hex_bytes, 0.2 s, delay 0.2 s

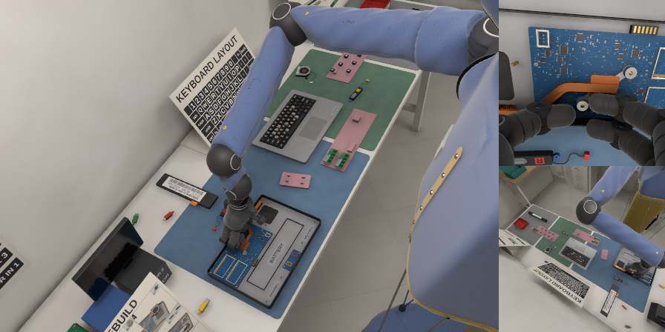R -205 1213 731, -13 99 3, -53 -5 -84, 12, tips 0 -18 159, 15 16 160, -15 16 160. Base. Camera 1239, -11 77 63, 99 14 0

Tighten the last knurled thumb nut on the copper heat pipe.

8008217FF7CC8A8394EBE800800800800800800800800800800800800
